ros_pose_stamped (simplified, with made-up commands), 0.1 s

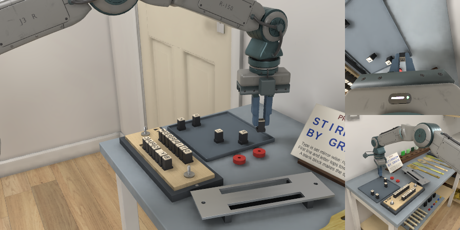R 755 18 51, -1 0 -100, 95 -30 -1, 14. Base. Camera 283 -721 440, 30 87 -39, 94 -34 -5
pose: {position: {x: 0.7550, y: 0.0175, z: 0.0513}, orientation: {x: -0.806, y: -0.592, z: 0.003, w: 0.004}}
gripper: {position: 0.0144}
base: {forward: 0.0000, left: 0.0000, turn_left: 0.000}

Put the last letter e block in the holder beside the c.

pose: {position: {x: 0.7259, y: 0.0228, z: 0.0842}, orientation: {x: -0.790, y: -0.613, z: 0.003, w: 0.005}}
gripper: {position: 0.0004}
